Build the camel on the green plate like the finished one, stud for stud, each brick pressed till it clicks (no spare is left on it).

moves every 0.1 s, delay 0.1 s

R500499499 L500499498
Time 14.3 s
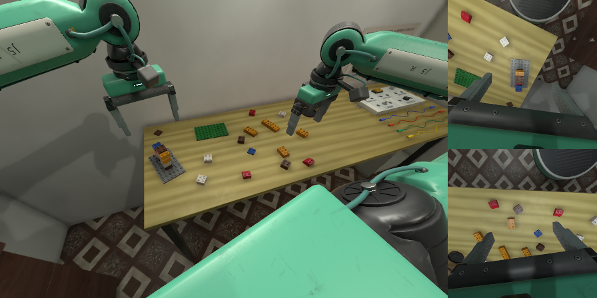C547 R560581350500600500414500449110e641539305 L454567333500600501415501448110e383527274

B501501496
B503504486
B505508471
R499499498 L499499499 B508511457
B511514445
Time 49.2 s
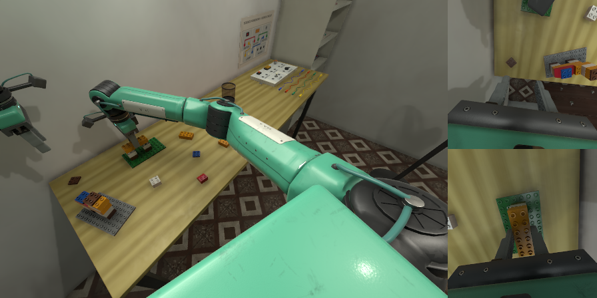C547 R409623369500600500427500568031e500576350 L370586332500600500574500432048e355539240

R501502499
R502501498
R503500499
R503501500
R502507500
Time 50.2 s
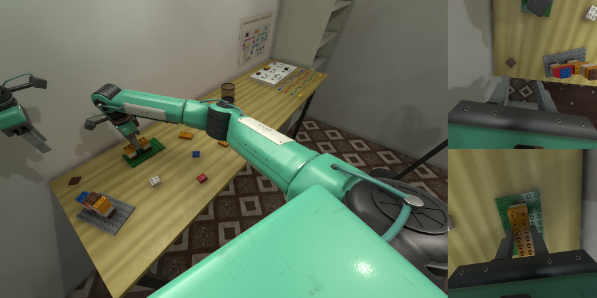C547 R409625370500600500427500568031e499577350 L369586333500600500574500432048e355539241

R501500499
hold
hold
hold
R501500499500500500517
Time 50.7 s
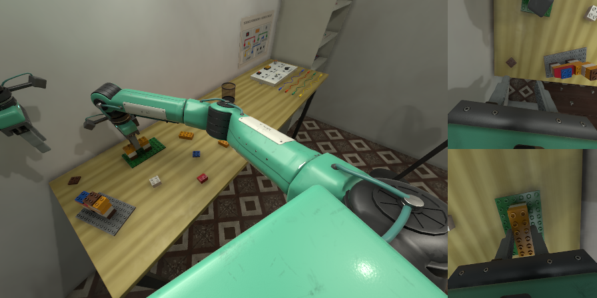C547 R409625369500600500427500569031e500577350 L370586332500600500574500432048e355539240

hold
hold
hold
R502496499
R503486500
R508475501500502500500 L503500500
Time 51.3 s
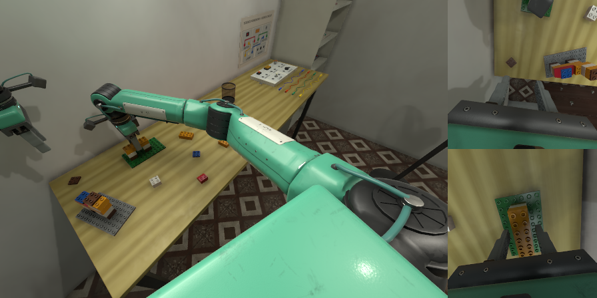C547 R410625369500600500427500569048e500577350 L370586332500600500574500432048e355539240

R524470503500508500500 L513503500500497500500
R542473506500515500500e536502518 L527507500500494500500
R556485509499521500500e549511520 L543512501500489500500
R562498509499525500500e558506521 L553516502500485500500
R564506509499529500500e562504519 L559519502500481500500
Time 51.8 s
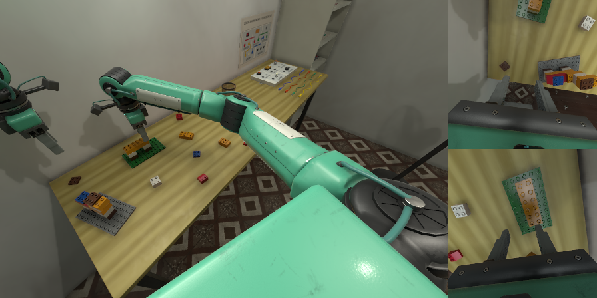C547 R424613372500600500441500581048e514576357 L379590333500600500579500439048e356540242

R564508509500531500500 L560519502500478500500
R564510509499532500500 L561519502500475500500
R563510509499533500500 L560519502500473500500
R563510509499533499500 L560519501500472500500e520500530
R563510509500532499500 L560519501500472500500
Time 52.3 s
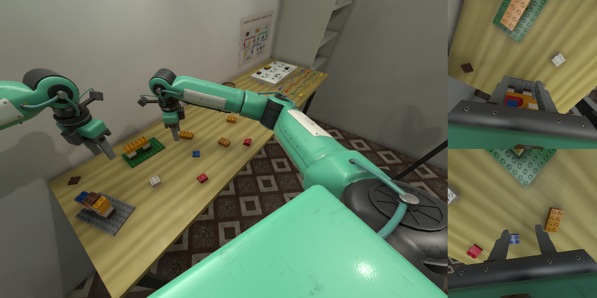C547 R456617377499600500492500600048e546580363 L409600335500600500597500475048e362541254

R563509509500530500500 L560519501500472500500
R562509509499528500500 L560520501500471500500
R559509509499525500500 L560519502500472500500
R555508508500521499500 L559518502500473500500
R544506506500514499500 L559519502500474500500
